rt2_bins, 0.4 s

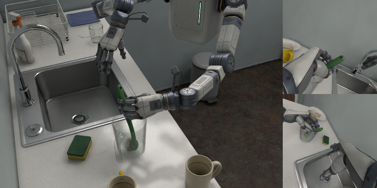R 508 -120 1142, 0 0 -100, 100 0 0, 96, tips 15 -12 123, 21 106 124, 4 106 125, -13 107 122, -28 104 102. L 633 -3 1095, 3 -95 -31, -95 7 -29, 20, tips 15 -32 123, 21 -66 125, 5 -66 125, -13 -67 122, -28 -64 110. Camera 1321 508 1807, -66 -42 -63, -51 86 -3

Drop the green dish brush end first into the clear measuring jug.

0 128 128 128 128 128 128 0 128 128 128 128 128 128 128 128 128 128 128 128 128 128 128 128 128 128 128 128 128 162 128 146 131 128 115 129 128 118 129 128 120 129 128 119 128
